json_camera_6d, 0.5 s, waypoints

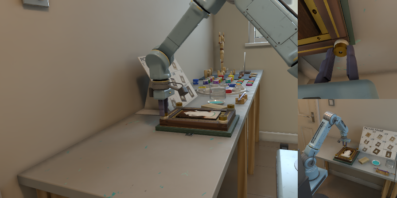R 50 49 909, 6 98 21, -45 21 -87, 25. Base. Camera 304, -7 -98 -20
{"arm": {"position": [0.050, 0.049, 0.909], "rotation": [0.891, 0.037, -0.453, -0.450, 0.212, -0.868], "gripper": 0.025}, "base": [0.000, 0.000, 0.000]}

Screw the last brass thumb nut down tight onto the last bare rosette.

{"arm": {"position": [0.043, 0.050, 0.920], "rotation": [-0.026, 0.205, -0.978, -0.997, 0.064, 0.040], "gripper": 0.000}, "base": [0.000, 0.000, 0.000]}
